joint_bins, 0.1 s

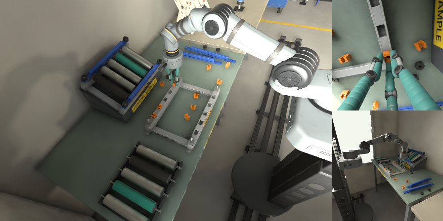R joints -12 21 66 59 -18 65 33, 694 -50 66, 0 0 -100, 87 50 0, 19. Torso joints 865. Base. Camera 329 596 799, 35 -49 -80, -88 -47 -10

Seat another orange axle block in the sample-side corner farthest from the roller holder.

128 128 128 128 128 128 128 61 128 128 128 128
